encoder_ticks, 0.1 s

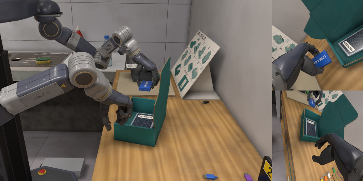R joints 49 68 -61 81 85 -84 -37, 540 -208 927, 0 0 -100, 48 88 0, 31, tips 14 23 125, 23 69 125, 7 69 125, -10 40 66, -21 39 59. L joints 36 55 -57 99 30 -93 35, 557 174 910, 0 0 -100, -100 -1 0, 45, tips 15 -16 124, 23 -76 125, 6 -76 125, -10 -43 56, -22 -42 51. Torso joints 508. Base. Camera 769 -844 1335, -23 89 -40, 97 25 1
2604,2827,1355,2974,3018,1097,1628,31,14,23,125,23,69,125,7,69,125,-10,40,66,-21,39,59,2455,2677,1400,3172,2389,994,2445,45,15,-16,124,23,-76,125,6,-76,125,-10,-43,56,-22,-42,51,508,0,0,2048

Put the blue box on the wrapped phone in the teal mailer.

2604,2826,1354,2974,3018,1098,1627,31,14,23,124,23,69,125,7,69,125,-10,40,66,-21,39,59,2360,2697,1392,3139,2360,986,2514,30,16,-30,123,23,-69,124,6,-69,123,-10,-44,55,-21,-41,51,509,0,0,2048
